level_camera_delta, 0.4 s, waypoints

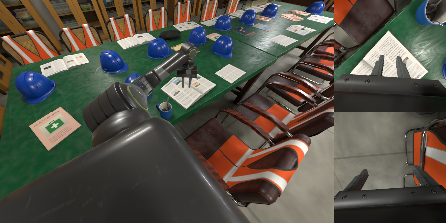R 592 565 -143, 0 100 0, -57 0 82, 110. L 118 496 560, 7 100 -5, -99 8 15, 28. Camera 666, 0 81 58, 100 0 0

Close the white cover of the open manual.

R501501500500500500500 L545566533498493508500
